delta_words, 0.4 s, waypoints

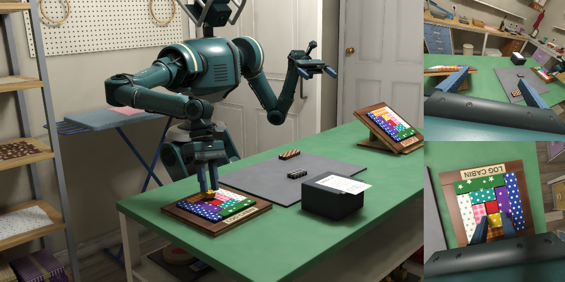R -29 421 1050, 9 93 -35, -72 -18 -67, 28. L 408 221 1639, 25 28 -93, -96 -5 -27, 110. Base. Camera 481, -1 27 96, 100 5 0

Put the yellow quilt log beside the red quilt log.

R right 5 down 6 cw 1 tipright 1 close 28 B500500500
